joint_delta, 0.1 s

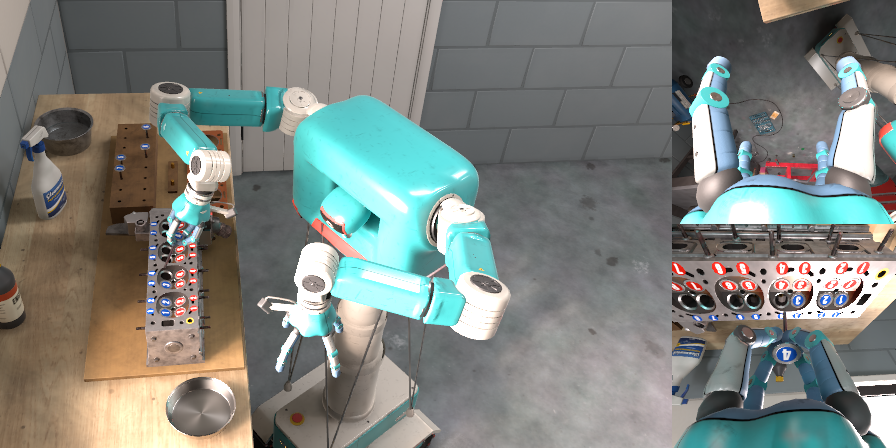R joints 87 52 -65 114 78 -100 65, 463 -177 244, 34 -15 -93, 92 25 30, 12, tips 0 -11 121, 5 0 121, 0 14 122, -9 0 122. L joints 98 68 -73 96 -71 98 -39, 460 278 311, 0 0 -100, 0 -100 0, 126, tips 0 73 123, 73 0 123, 0 -73 123, -73 0 123. Torso joints 493. Base. Camera 1070 910 1441, -52 -52 -68, -75 66 8

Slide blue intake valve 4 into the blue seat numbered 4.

R488495491498483511500488t500512493i485500489m500483490r516500489 L497501499503499497500500 T502 B500500500
